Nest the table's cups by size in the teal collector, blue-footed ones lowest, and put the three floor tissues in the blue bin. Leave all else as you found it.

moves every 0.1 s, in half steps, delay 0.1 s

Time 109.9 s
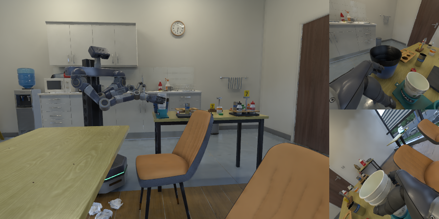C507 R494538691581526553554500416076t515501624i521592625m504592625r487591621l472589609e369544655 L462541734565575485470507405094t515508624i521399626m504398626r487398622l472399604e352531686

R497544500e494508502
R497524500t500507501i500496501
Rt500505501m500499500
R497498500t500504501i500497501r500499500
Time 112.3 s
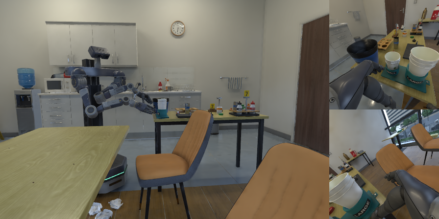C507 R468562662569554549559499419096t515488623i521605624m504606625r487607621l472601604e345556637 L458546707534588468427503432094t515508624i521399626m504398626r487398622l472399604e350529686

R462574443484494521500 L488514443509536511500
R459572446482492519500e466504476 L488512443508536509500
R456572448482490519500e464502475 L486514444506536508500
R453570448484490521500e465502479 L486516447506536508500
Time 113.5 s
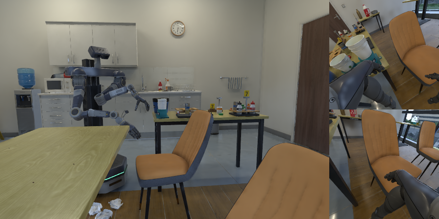C507 R434608630527590535579500439096t515488623i521605624m504606625r487607621l472601604e319558626 L447558675495595470400496507094t515508624i521399626m504398626r487398622l472399604e351535689

R428558468485480517500e462492485 L475522466498536501500
R428558468484480515500e465490482 L475522469498538501500
R425560468483482517500e465490485 L473524473497538503500
R425560468483482517500 L473524476495536504500
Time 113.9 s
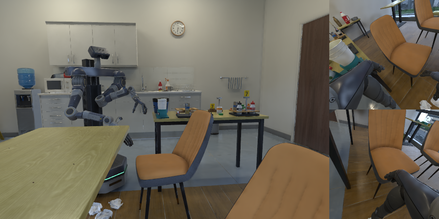C507 R417622623511596527587504451096t515488623i521605624m504606625r487607621l472601604e310556623 L441563667485595473406495535094t515508624i521399626m504398626r487398622l472399604e352539692

R429558470483482514500 L474524477494536502500e511512507
R433554472483482514500 L475522479494536502500
R447542479486486511500 L479518484497528503500
R463528486491492508500 L487512490498518501500
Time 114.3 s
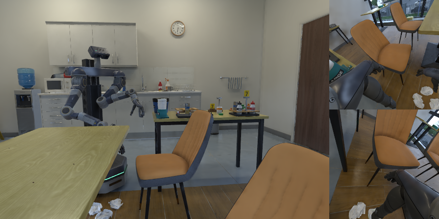C507 R401635615498599515592508462096t515488623i521605624m504606625r487607621l472601604e305554622 L435568662476594475419495559094t515508624i521399626m504398626r487398622l472399604e354542694

R482512494495496504500 L493504495498508501500
hold
hold
hold
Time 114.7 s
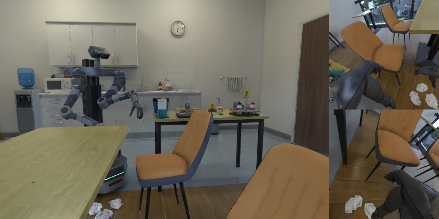C507 R398637614495599512593509464096t515488623i521605624m504606625r487607621l472601604e304554622 L433569661474593476423495563094t515508624i521399626m504398626r487398622l472399604e355543694

hold
hold
R501500502 L501500504
R503500503
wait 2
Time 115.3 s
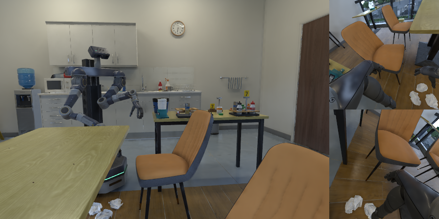C507 R398638614495599512593509464096t515488623i521605624m504606625r487607621l472601604e304554622 L434569661474593476423495563094t515508624i521399626m504398626r487398622l472399604e355543694

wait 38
R500500503 L500502503
R500506503e502504496 L500506503e503506497
R500512500e503512495 L501512502e502512496
R500518500e502520496 L500518500e503520497
R498524501e502526499 L498526501e502526499
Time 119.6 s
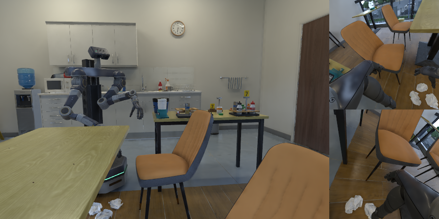C507 R398640614495599512593509464096t515488623i521605624m504606625r487607621l472601604e304557621 L434572661474593476423495563094t515508624i521399626m504398626r487398622l472399604e355545694

R500530503e502534499 L500532503e502534499
R500536503e502540499 L500536503e502540499
R501542502e503542500 L500542503e503544500
R500548500e506544501 L498548501e500544503
